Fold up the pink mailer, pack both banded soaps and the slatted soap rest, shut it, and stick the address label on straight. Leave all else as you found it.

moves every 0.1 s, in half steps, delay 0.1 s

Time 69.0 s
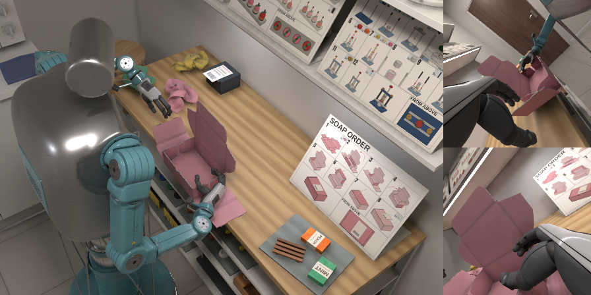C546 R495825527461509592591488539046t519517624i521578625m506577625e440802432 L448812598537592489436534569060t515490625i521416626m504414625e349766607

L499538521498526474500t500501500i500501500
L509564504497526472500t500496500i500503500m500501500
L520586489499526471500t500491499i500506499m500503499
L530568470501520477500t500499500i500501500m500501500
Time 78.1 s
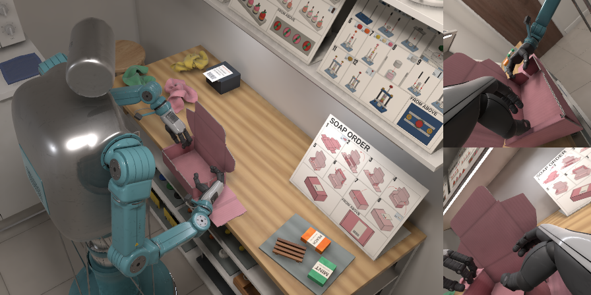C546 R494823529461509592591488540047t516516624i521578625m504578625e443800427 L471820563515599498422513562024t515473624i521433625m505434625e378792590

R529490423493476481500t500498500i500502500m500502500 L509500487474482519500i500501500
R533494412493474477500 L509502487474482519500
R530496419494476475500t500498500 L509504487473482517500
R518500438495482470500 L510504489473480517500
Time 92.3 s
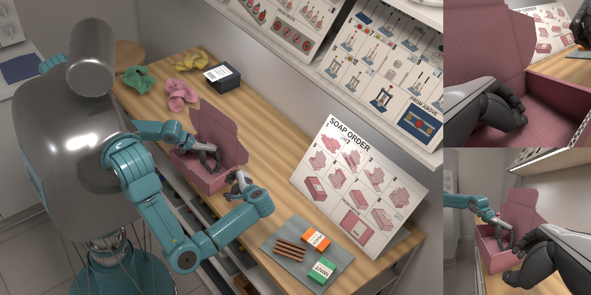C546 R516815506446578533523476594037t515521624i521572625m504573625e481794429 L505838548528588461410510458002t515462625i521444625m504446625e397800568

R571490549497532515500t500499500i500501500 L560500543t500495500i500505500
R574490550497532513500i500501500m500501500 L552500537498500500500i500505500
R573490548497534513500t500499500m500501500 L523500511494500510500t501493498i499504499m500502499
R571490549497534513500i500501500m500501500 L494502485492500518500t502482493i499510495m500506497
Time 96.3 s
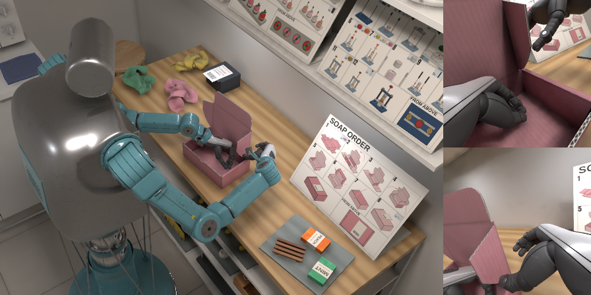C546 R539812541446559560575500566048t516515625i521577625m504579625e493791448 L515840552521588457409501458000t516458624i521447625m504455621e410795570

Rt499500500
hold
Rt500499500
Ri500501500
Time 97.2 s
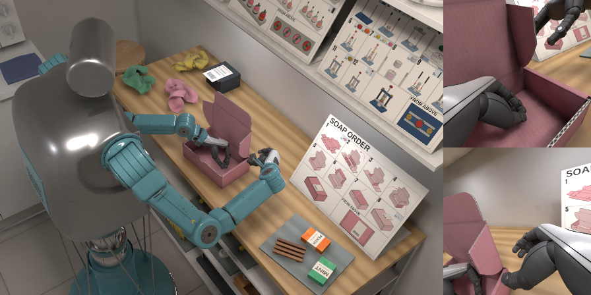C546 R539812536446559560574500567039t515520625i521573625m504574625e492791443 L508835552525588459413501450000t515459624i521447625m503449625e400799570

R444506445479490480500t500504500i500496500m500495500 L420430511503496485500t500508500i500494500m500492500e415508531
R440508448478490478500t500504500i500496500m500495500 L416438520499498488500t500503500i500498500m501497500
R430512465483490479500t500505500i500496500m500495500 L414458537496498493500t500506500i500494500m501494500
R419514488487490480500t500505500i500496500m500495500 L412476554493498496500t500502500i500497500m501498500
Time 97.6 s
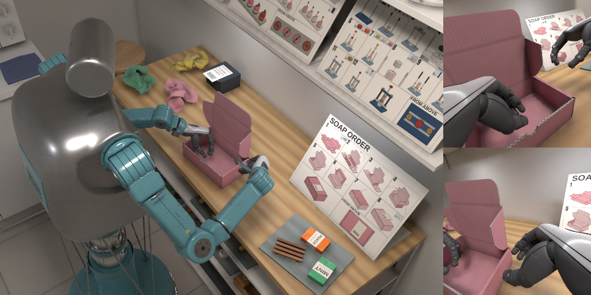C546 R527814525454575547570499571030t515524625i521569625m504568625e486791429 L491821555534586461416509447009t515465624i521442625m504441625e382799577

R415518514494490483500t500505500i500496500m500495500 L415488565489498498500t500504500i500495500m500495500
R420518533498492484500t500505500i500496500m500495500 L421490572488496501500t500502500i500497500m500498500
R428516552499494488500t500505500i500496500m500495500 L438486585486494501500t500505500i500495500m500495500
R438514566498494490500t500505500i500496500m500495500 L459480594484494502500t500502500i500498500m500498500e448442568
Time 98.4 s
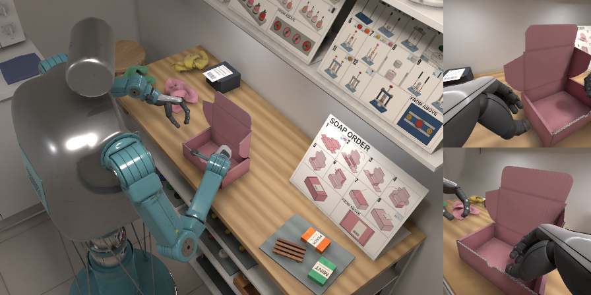C546 R499820545465585538562491578007t516536625i521559625m504556625e475800444 L472814590541576449422501438025t515473624i521433625m504433625e361782599

R483544576494500499500t500505500i500495500m500495500 L560502587485490489500t500506500i500494500m500495500
R493554574490500500500t500506500i500495500e523490562 L574502577489494488500t500502500i500498500m500498500
R500562568488500503500t500503500i500496500m500499500e548478556 L582504569489498490500t500505500i500495500m500495500
R505562565490500502500t500508497i499496498m500498498e539478561 L585506562490500492500t500502500i500499500m500498500
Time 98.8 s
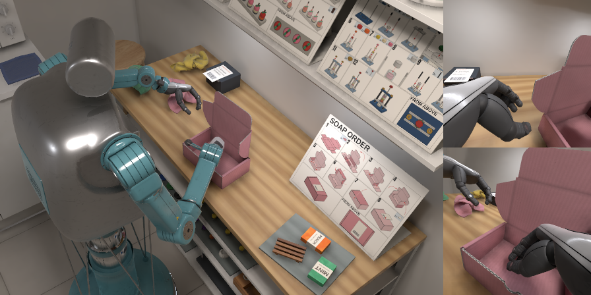C546 R495830561465588533562496579000t516541625i521554626m504551625e479798458 L485814608550566444425500434034t515477624i521428625m504428625e375781603

R504550544495502503500t501517493i499489495m500494497 L584504525494500493500t500504500i500497500m500497500
R505534521t502523489i499486493m500492496 L579502479497500495500
R505526505500500500500t502514495i499491497m500496499 L555500464
R506526501t501504498i499497499m500501501 L524500482
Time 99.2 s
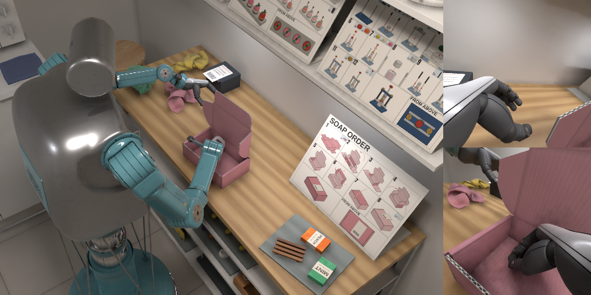C546 R496839569463588530562499578000t515545623i523552625m504546623e480797465 L502814610552561440425500434040t515481624i521425625m504425625e391783601

R503526497t500500499i498499500m500504503
R503524493t499501499i500498499
Rt500504499i500497499m499506505
Rt501516494i499489495m500503503
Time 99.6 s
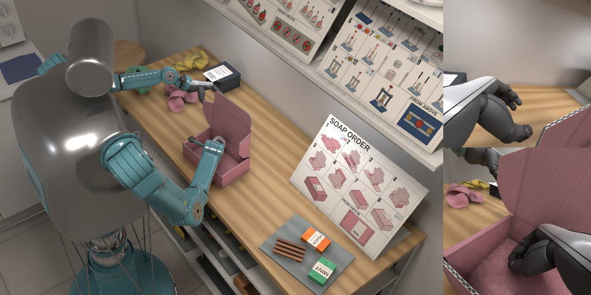C546 R497840570463588530562499579000t516543623i522553625m505542620e481796466 L504814610552561441425500434041t515481624i521425625m504425625e391783601

Rt502526488i498483492m500500501
Rt503528487i498481491m500499501
Rt503527487
L502502501
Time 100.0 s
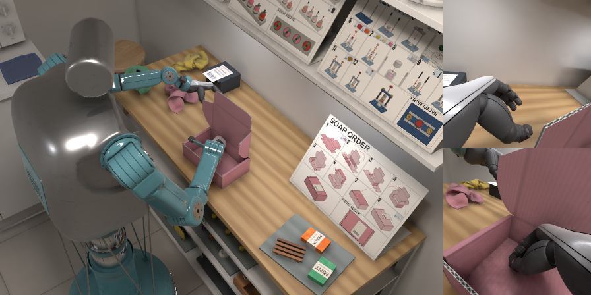C546 R497840570463588530562499579000t515546623i519554625m505542620e481796466 L504814610552561441425500434041t515481624i521425625m504425625e391783601

hold
L502502501
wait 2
L491506488498498499500t500502500i500498500m500498500
L479510474495498495500t500503500i500497500m500497500
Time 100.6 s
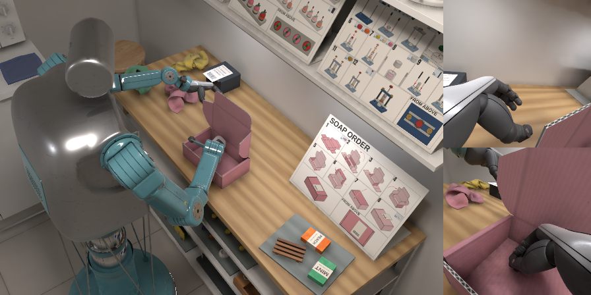C546 R497840570463588531562499579000t515546623i519554626m505542620e481796466 L504814609553561441425500434041t515481624i521425625m504425625e390783600

R500522490 L467506467t500504500i500496500m500496500
L463502466498500499500
L467502456i500499500m500499500
L477502448t501503501
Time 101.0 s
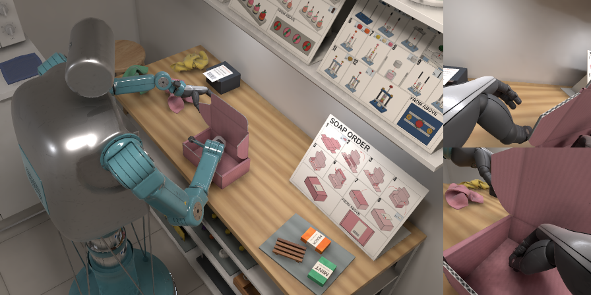C546 R497840570463588530562499579000t515546623i519554626m505542620e481796466 L497815602554559440426500433047t514483624i521421625m504421625e381786598

L497500443
L515500443t502505501
L531498449t503505501
L544498459
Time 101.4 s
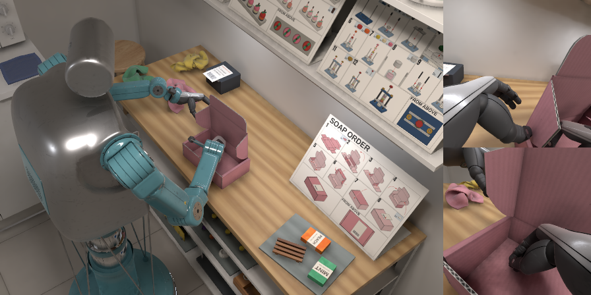C546 R497840570463588530562499579000t515546623i519554626m505542620e481796466 L496815591554559440426500433047t513483624i521421625m504421625e381790593

L554496475t504504500
L559498490
L557496505t504501500
L548498513t503498500
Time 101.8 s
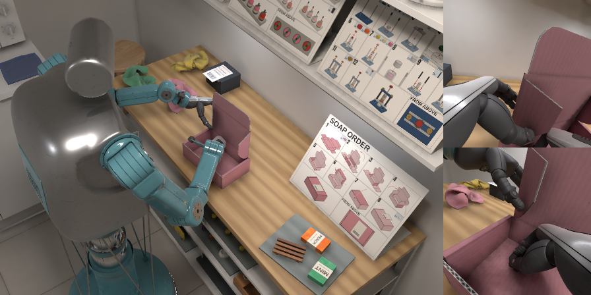C546 R497840570464588530562498579000t515546623i519554626m505542620e481796466 L507815587554559439425500433053t515489625i521421625m504421625e392791591

L529498512
L509500504t502498500i500498500m500498500
L479500497t502497500
L452500497
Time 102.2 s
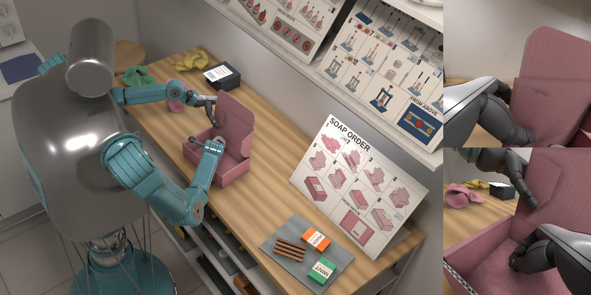C546 R497840570463588531562498579000t515546623i519554626m505542620e481796466 L511814588554558440425500433054t516490625i521421625m504421625e394790591

L433498514t501496500
L424496536t499499500i500502500m500502500
L416492547t498495500i500504500
L418490544t498492499i500506500m500504500
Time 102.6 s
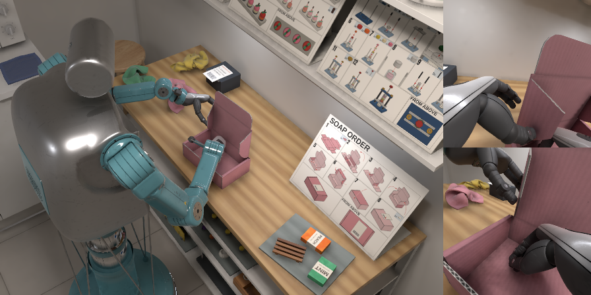C546 R497840570463588531562498579000t515546623i519554626m505542620e481796466 L496813593554559440426500433052t517487625i521420625m504420625e378789595

L448494525t498498500i500501500m500501500
L483500508t499500500
hold
L502502501
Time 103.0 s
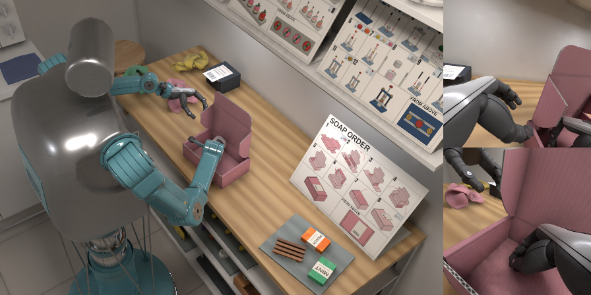C546 R497840570463588531562498579000t515546623i519554626m505542620e481796466 L487812597554559440426500433046t515484624i521423625m504422625e371786598

hold
R498512484t503524488m500500501 L496500501t500499500m500501500
R498484466498500500500t502515493i501486494m500504503e508504463 L481498496503502503500i500501500
R495454446502500500500t501500499i501495498m500509504e516502437 L465496492507504504500i499500500m500501500
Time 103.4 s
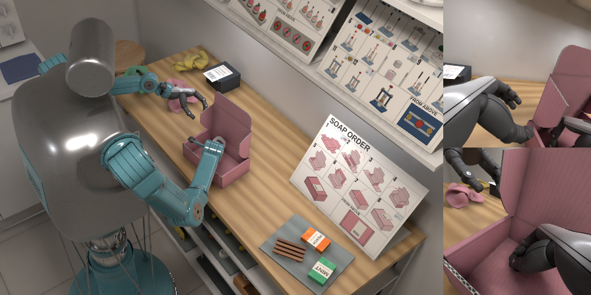C546 R497839567464588529562500579000t515547623i520554626m504543621e481797463 L485812597553560440425500434046t515484625i521422625m504423625e369786598

R494428433510500498500t500489501i501504500m500511503 L458494489508504506500t500495499i500503500m500501500
R498426422512500497500t500492501i500501499m500510503 L456494490508502506500t500497500m500502500
R509434416512500499500t499489501i500505500m500513503 L457496492508502506500t500496500
R521448409511500502500t500495501i500503500m500507502 L459494491508504506500t500501500i500500501m500501500
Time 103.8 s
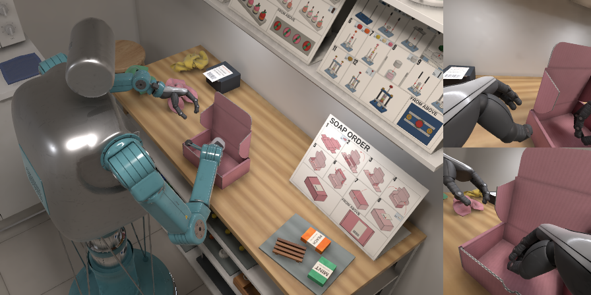C546 R497824552466587536562492578002t515538624i521556625m505555624e483796445 L476811595550565443424501435041t515480624i521425625m504424625e361782599

R537466405508502506500t500493501i500506501m500507501 L458494489506504507500t500499500i500501500
R552480406504504509500t500496500i500503500 L456496490506504507500t500494499i500504499m500502499
R564486413503504512500t500495500i500505500m500505500 L457496492507504504500t500498500i500503500m500503500
R574486423501504512500t500498500i500502500m500502500 L459496491507504504500t500497500i500503500m500501500
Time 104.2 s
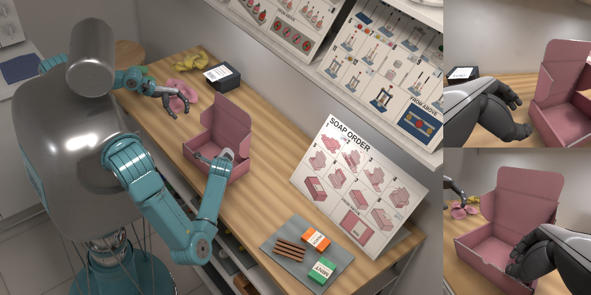C546 R507818533462583541564492576015t515532624i521561625m504562625e488789425 L467810593545570445422501437035t515477624i521428625m504426625e353778600

R585484435499506513500t500495500i500505500m500505500 L459494491508502506500t500502501i500499501
R591482443496506511500t500497500i500503500m500503500 L459494491506502507500i499500500m500500501
R589486444491506504500t500494500i500506500m500506500 L459496491506504507500t500496499i500503499m500502500e467464510
R585492441486504495500t500498500i500502500m500502500 L459496491508504506500t500497500i500504500m500503500e467460510
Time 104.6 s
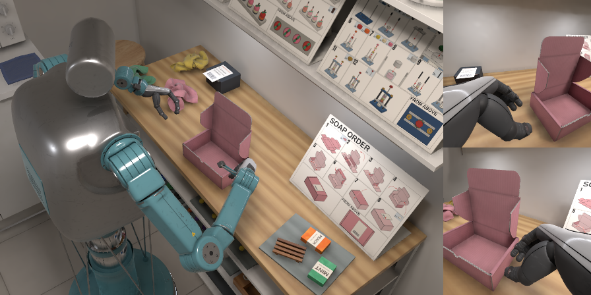C546 R525815519458582540568499573024t515528624i521566625m504566625e496779418 L458809591541575448421500438036t515478625i521428625m504426626e346771601

R577500436484502485500t500494500i500506500m500506500 L456494490508504506500i500502500m500501500
R573504433481500482500t500497500i500502500m500502500 L463496490505502505500t500493498i500504499m500502499
R573504433481500480500t500493500i500507500m500506500 L478498495503502503500t499500500i500501500m500503500
R573504435481500480500t500498500i500502500m500502500 Lt500496500i500503500m500502500
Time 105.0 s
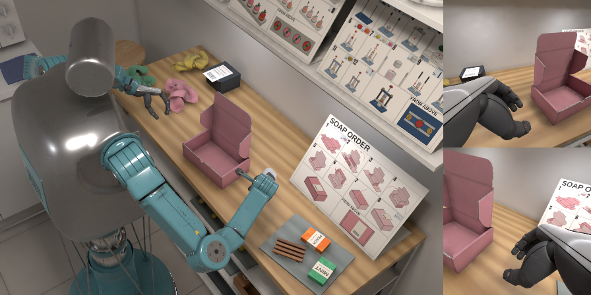C546 R542815505469590530568500573033t515523624i521571626m504571625e500772414 L450808590537579451420500440026t515472623i521433625m504429625e340765602

R573506433480500478500t500493500i500507500m500507500 Lt501494499i500505500m500502500
R571506434480500478500t500498500i500502500m500502500 Lt500502500i500499500m500501500
R571506434481500480500t500493500i500507500m500507500
R571506434479500480500t500498500i500501500m500502500
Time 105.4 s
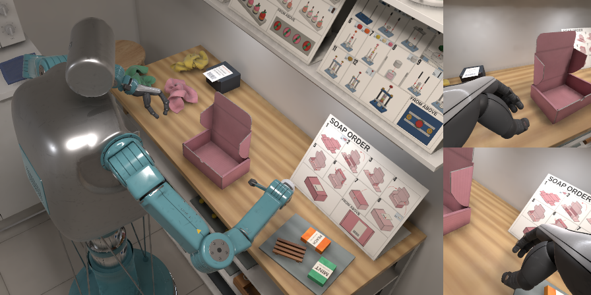C546 R558817490483597516568500573043t515518624i521576626m504576625e502767411 L450808590537579451420500440025t515472624i521433625m504431625e340764602

R571506434481500480500t500493500i500507500m500507500 Lt500503501
R571506434481500480500t500498500i500502500m500502500
R573504433480500478500t500493500i500507500m500507500
R571506434480500478500t500498500i500502500m500501500
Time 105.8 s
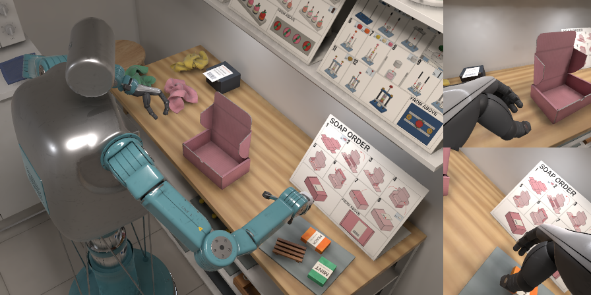C546 R574818476498600502568500573053t515513625i521581626m504581625e504764411 L450808590537579451420500440029t515475624i521431625m504431625e340764602

R571506434481502480500t500493500i500507500m500507500
R562506442481502482500t500494500
R536504469489500488500
R510502491
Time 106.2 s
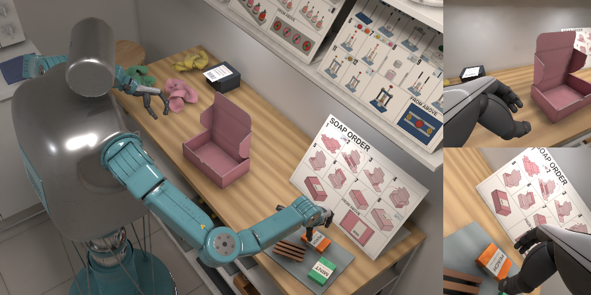C546 R587819464510599491569500573067t514506625i521588626m504588625e506763413 L450808590537579451420500440029t515475625i521431625m504431625e340764602

hold
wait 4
L500500498
hold
hold
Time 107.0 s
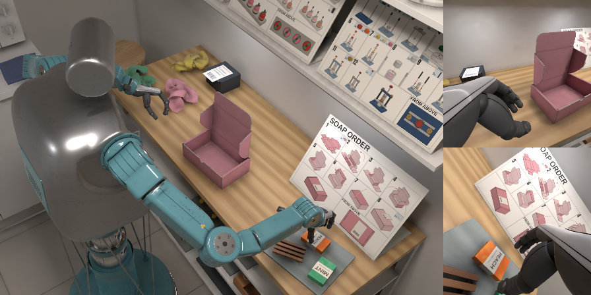C546 R587819464510599491568500573068t514505625i521588626m504588625e506763413 L450808590537579451420500440029t515475625i521431625m504431625e340765602

R509530510
R519562518500498500500
R517580519
R511576512
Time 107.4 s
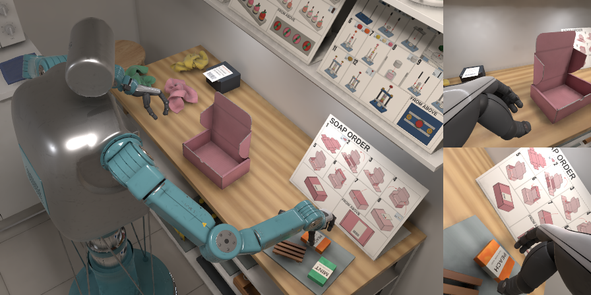C546 R589830467510599491568500574068t515505625i521588626m504588625e507768421 L450808590537579451420500440029t515475625i521431625m504431625e340765602

R503554505
R500530502
R500512500
R500504500
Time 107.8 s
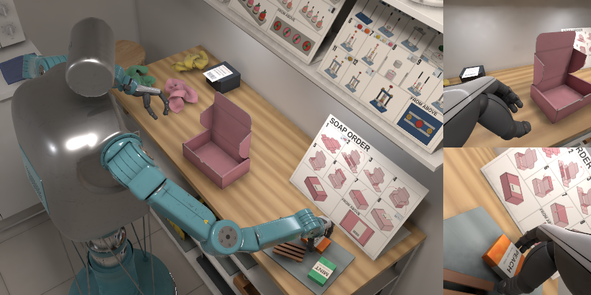C546 R590838468510599491568500574068t515505625i521588626m504588625e507771425 L450808590537579451420500440029t515475625i521431625m504431625e340765602

hold
Rt501502500i500498500m500497500
Rt501508500i500493500m500492500
Rt500512500i500489500m500488500
Rt500502500i500499500m500499500
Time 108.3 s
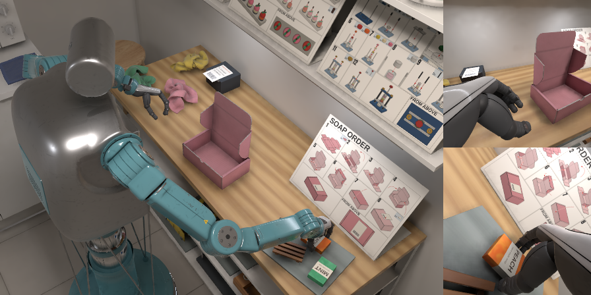C546 R590838468510599491568500574056t515511625i521582626m504582626e507771425 L450808590537579451420500440029t515475625i521431625m504431625e340765602

Rt500508499i500496499m500498499
Rt501515498i500493499m500496499
R500498500t501520497i500488498m500493498
R500486500
R500466500t501519497i499486499m500491499
